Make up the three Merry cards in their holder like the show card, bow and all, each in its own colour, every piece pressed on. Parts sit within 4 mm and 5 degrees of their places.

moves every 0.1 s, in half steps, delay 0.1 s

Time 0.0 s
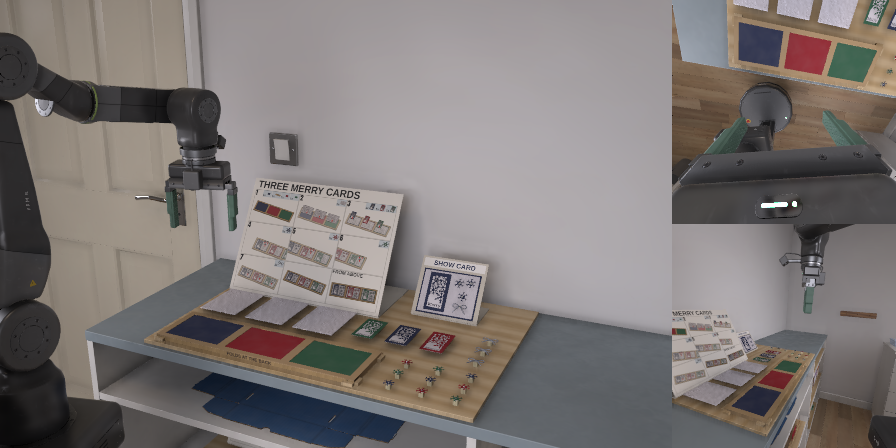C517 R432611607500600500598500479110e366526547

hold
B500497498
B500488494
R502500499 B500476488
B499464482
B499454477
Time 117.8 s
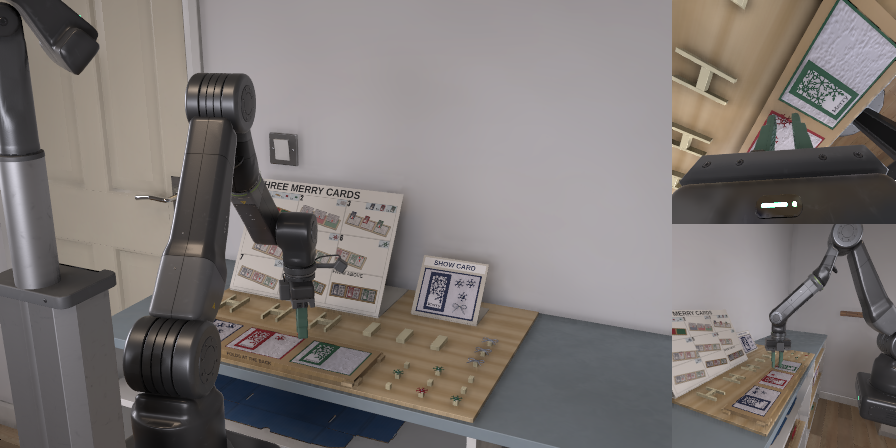C517 R476678624500600500513500401022e448545575

R486504505
R494500500500502500500
hold
hold
hold
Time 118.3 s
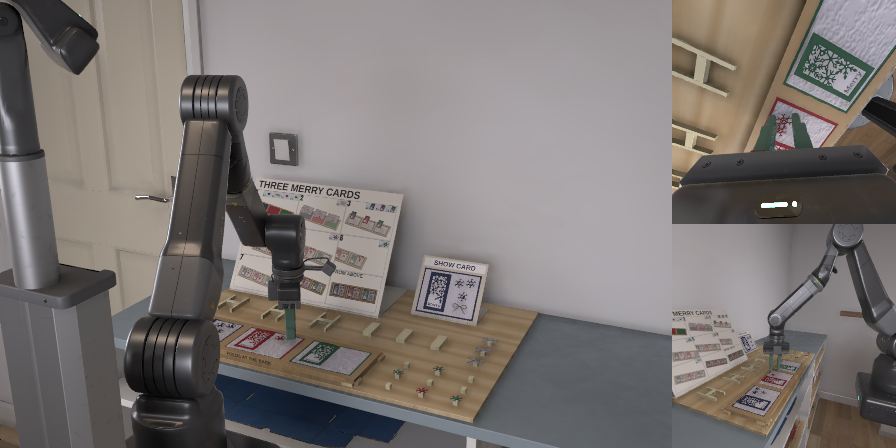C517 R471679626500600500505500400022e445546577

hold
R503498497
hold
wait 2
R500506497
R500514497500502500500
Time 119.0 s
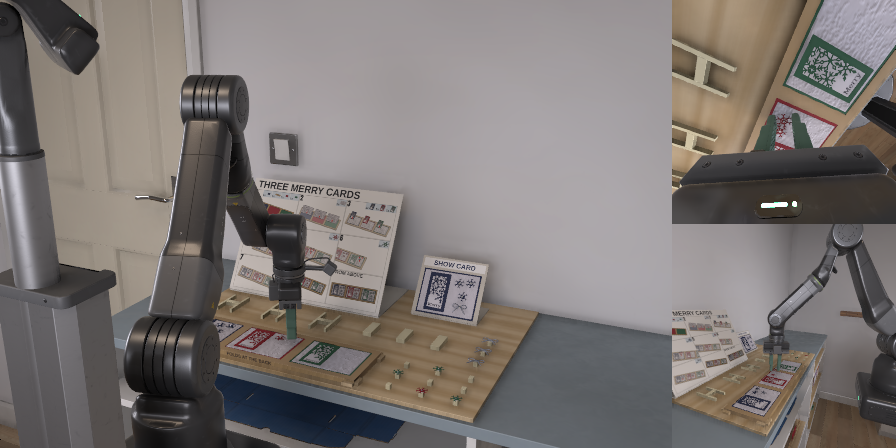C517 R472680626500600500505500400022e446546577

R502514499
R500508497500500500504
hold
hold
hold
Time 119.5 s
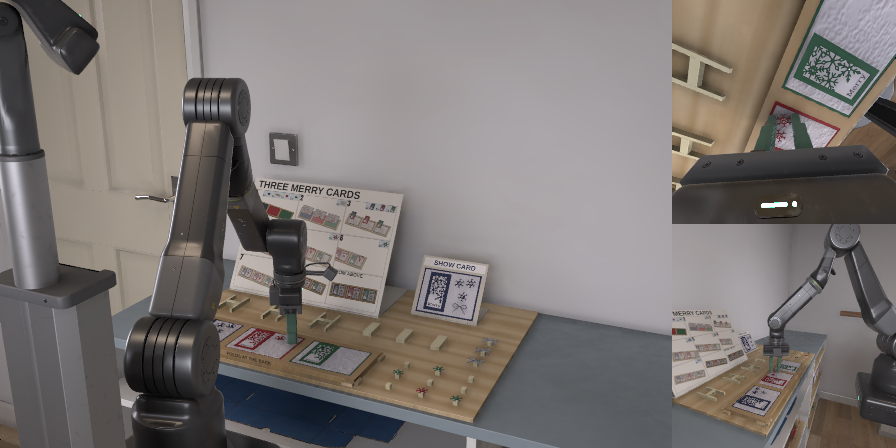C517 R472682626500600500505500400022e446548579

hold
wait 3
R500492500
R500486500500500500474
R500488497
hold
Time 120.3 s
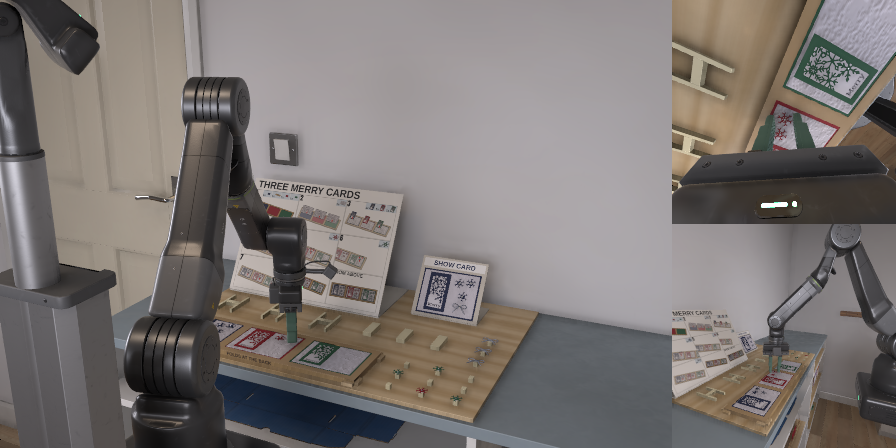C517 R472681626500600500505500400026e446547578

hold
hold
R499502498
R499506498
R499508498
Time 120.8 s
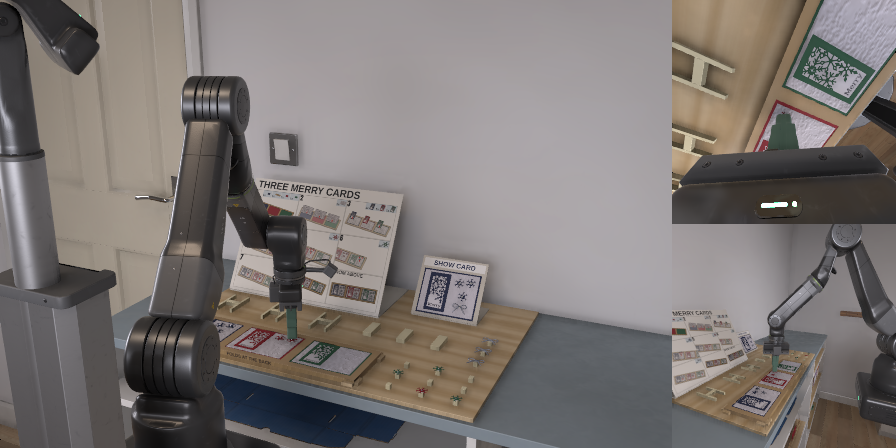C517 R472680626500600500505500400000e446547578

R500506497
hold
R500502497
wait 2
R500492497
R503484495500498500534
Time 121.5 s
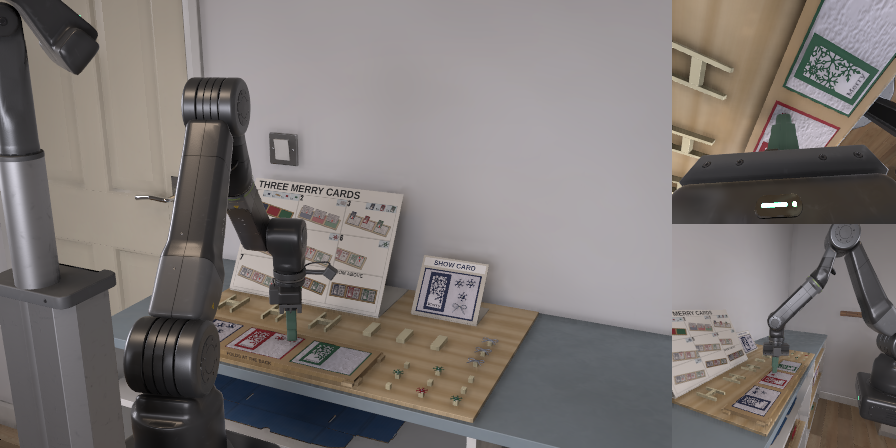C517 R472681626500600500505500400000e446547578

R515478484500486500500
R533476468500474500500
R556476451501468502500
R571478438501468502500
R580482430500468500500
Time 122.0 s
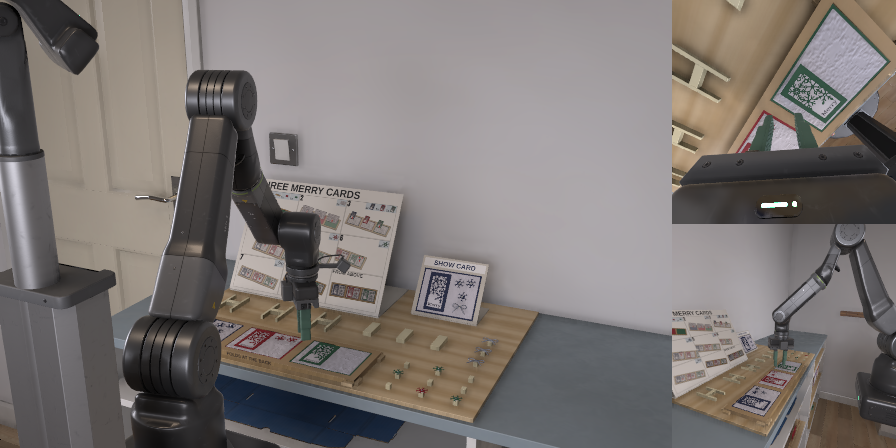C517 R481676618499600500524500403034e449544573

R580484430500466497500
R580488430500466497500
R580492430500468500500
R580496430500468500500
R580500430499466498500
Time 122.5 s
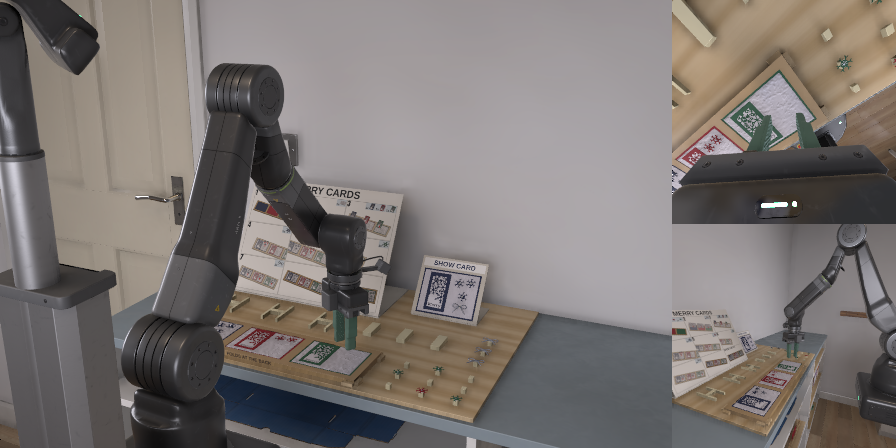C517 R503673600499600501552501415034e461540562

R580504430499466498500
R580508430499468498500
R580512430499468498500
R578516432499466498500
R569516439499466498500
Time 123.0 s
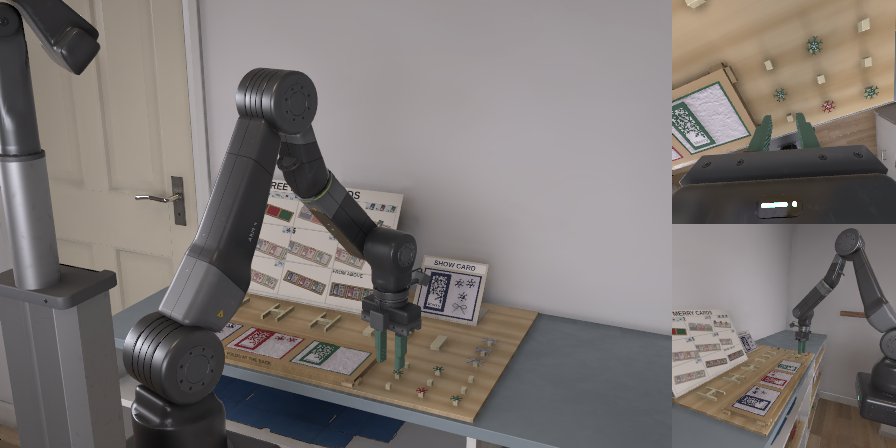C517 R527676579499600500578501437034e477543555

R557514450502468499500
R538512464500476500500
R523508477499482498500
R509504489
hold
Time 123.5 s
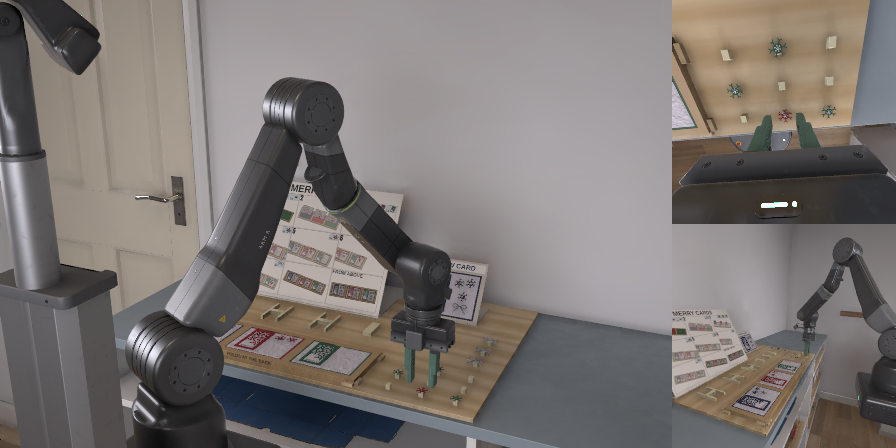C517 R537679571500600500589500454034e484546552

hold
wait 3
R496498501
hold
hold
hold
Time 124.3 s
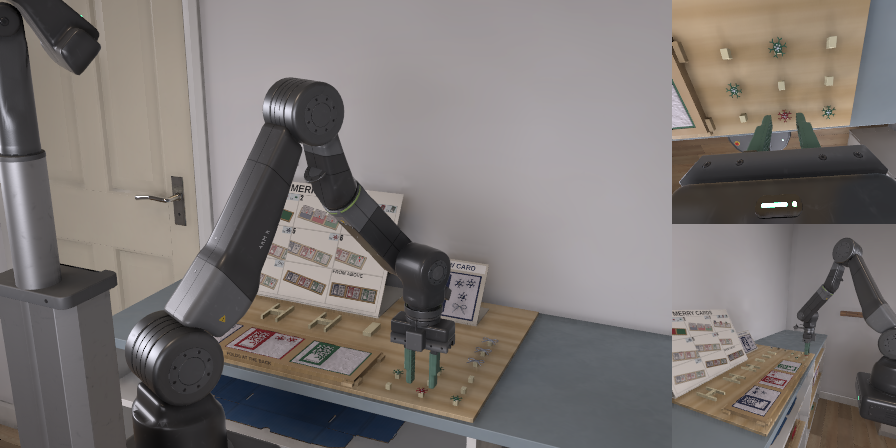C517 R536679571500600500589500454034e484546552

R499508498500498500500
R499518498
R499520498
R497512500
R497506500
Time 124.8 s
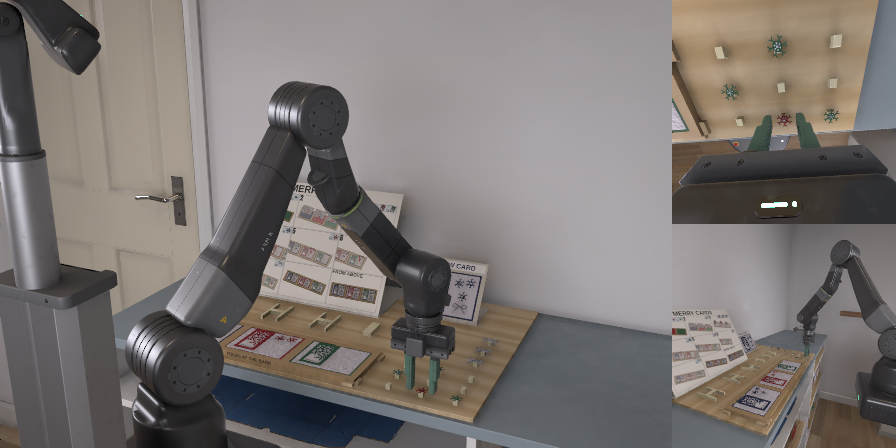C517 R536682571500600500589500455034e486547554

hold
hold
R499498498502500499486
hold
R497498497500500500500
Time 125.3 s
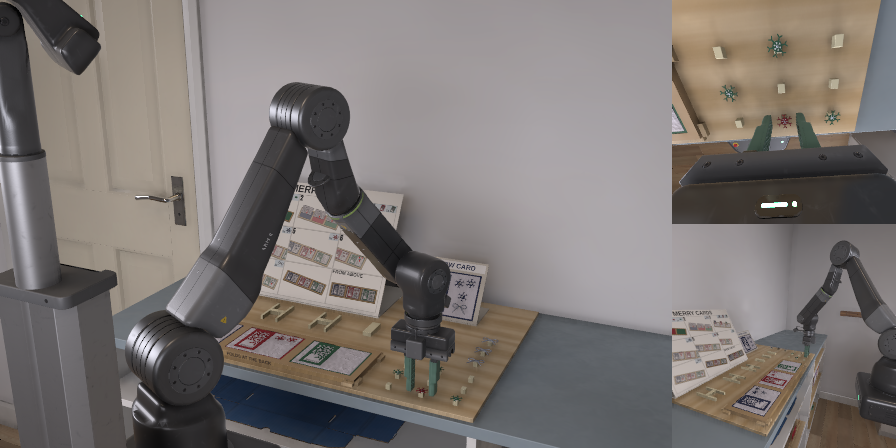C517 R536683571500600500589500455034e487548554

R497498500
hold
hold
R497496500
R499488498
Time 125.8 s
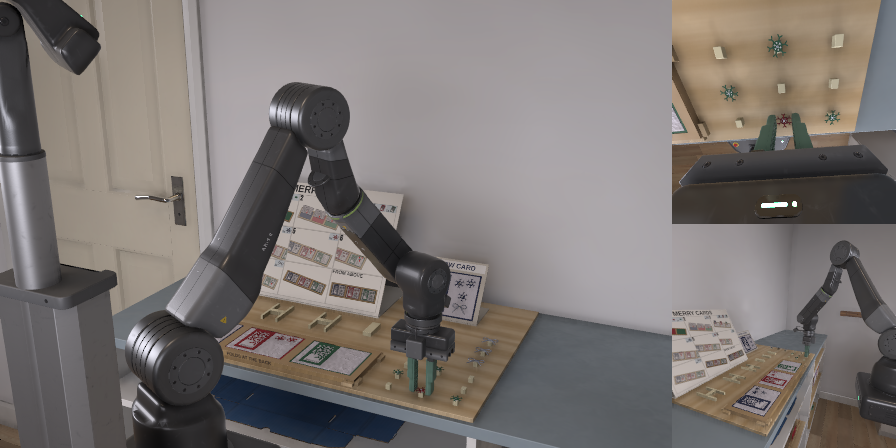C517 R536683571500600500589500455022e486548554

R494480500
R479474510
R460472524
R436474542
R417478554
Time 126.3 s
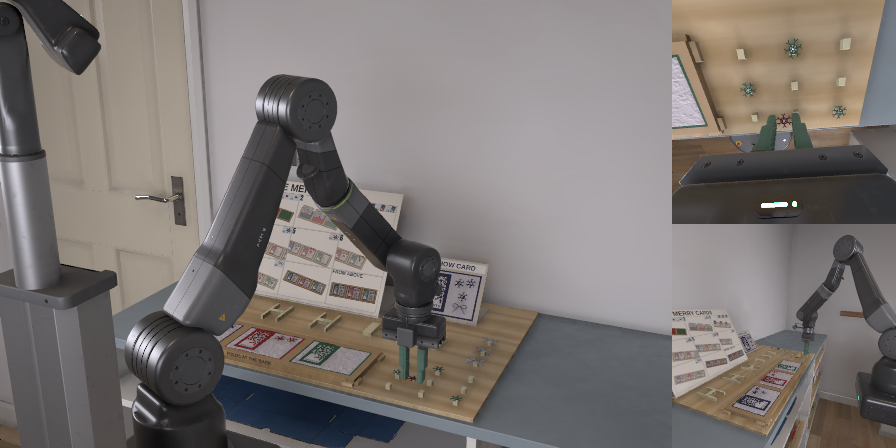C517 R529677576500600500589500455021e478543554

R411482559
R409484561
R409488561
R409492561
R408498559
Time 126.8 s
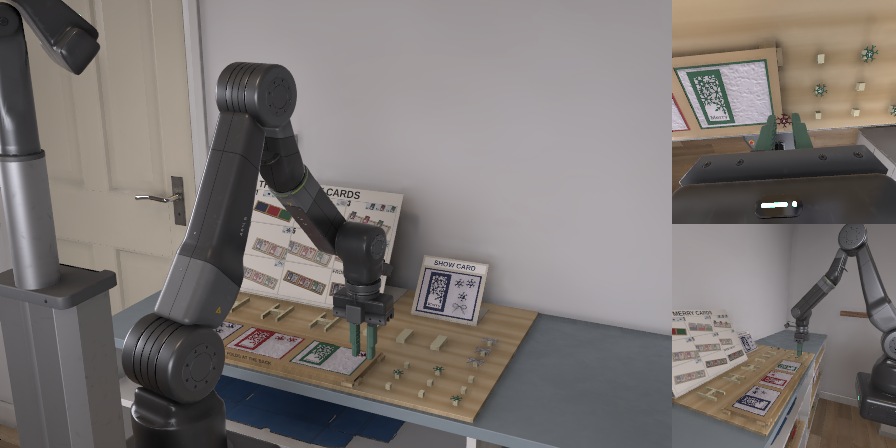C517 R505673593500600500589499455021e463539559

R409500561
R409504561
R411508559
R411512559
R411516559
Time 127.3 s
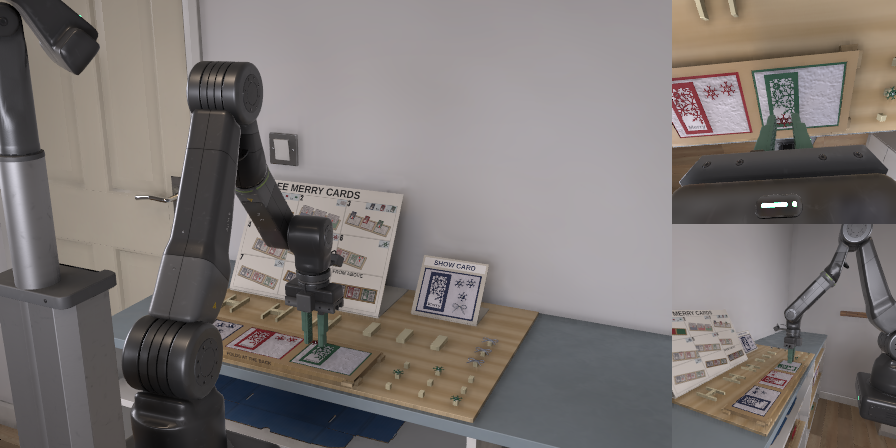C517 R483674607501600500589499455021e452540564

R421518553
R435516544
R455512531
R473508518
R488504508
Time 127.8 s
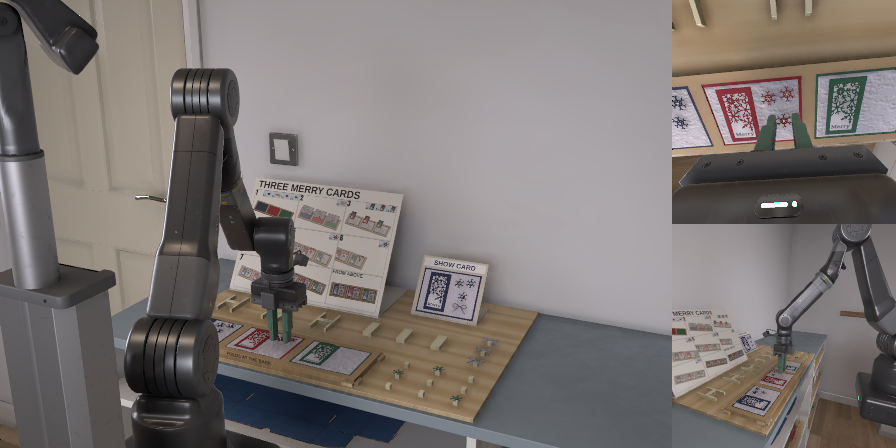C517 R466679619500600500589500455021e443543573

hold
hold
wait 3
R502500496
hold
hold
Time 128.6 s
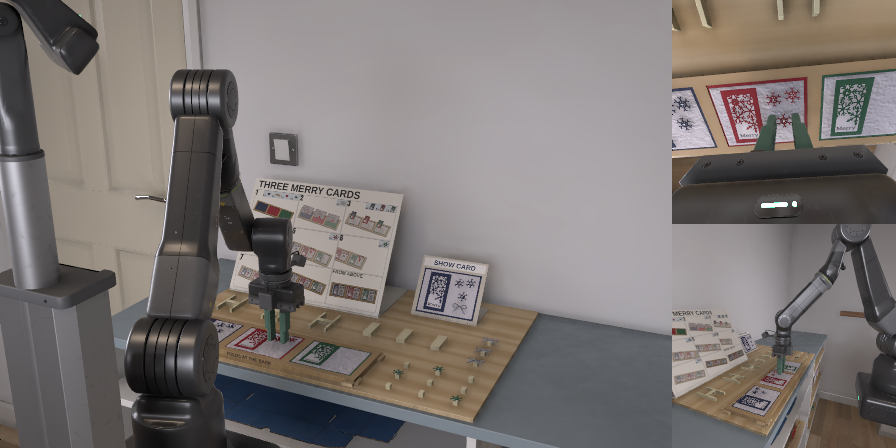C517 R465679620500600500589500455021e442544574

hold
R500506497500502500500
R500512500
R500512500500502500500
R499508498500502500504
hold
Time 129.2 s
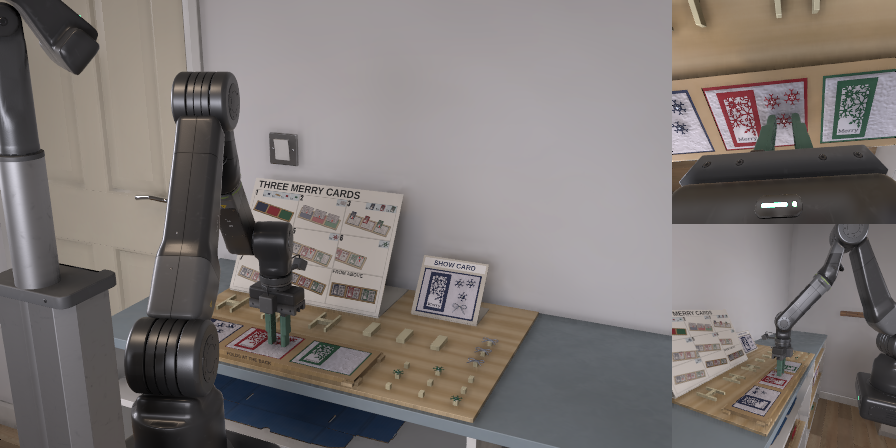C517 R465681620500600500589500454021e442545575

R500500497
hold
hold
hold
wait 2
R500490497
